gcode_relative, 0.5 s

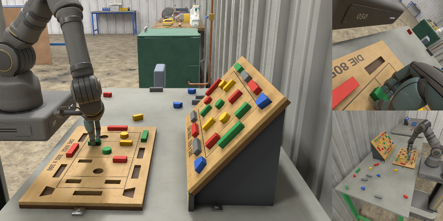R 312 -96 32, -1 0 -100, -10 99 0, 12, tips 13 26 104, 17 51 105, 3 50 106. Base. Camera 564 -933 433, -4 94 -34, 100 4 -1

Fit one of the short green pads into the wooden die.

G91 G1 X-0.3 Y6.7 Z22.6 A0.0 B0.0 C0.0 S35.8
M100 (thumb) 0.2 -13.0 0.4
M100 (index) 0.1 12.0 0.0
M100 (middle) 0.1 14.7 -0.2
